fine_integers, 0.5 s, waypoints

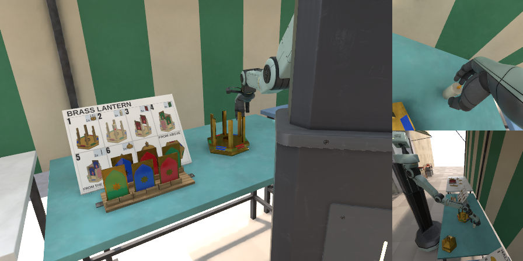R 780 283 857, 0 0 -100, 96 28 0, 50, tips 20 22 148, 30 90 150, 8 91 150, -13 48 80. Base. Camera -468 139 1240, 90 28 -33, 28 -96 -6
77991,28321,85668,-18877,-25072,40,4987,1962,2156,14846,3048,9036,14991,785,9070,15026,-1327,4849,7968,0,0,0

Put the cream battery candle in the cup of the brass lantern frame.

78107,28320,84395,-18894,-25089,-6,4741,1962,2356,14846,3048,8836,14991,785,8770,14926,-1325,4849,7979,25,0,3
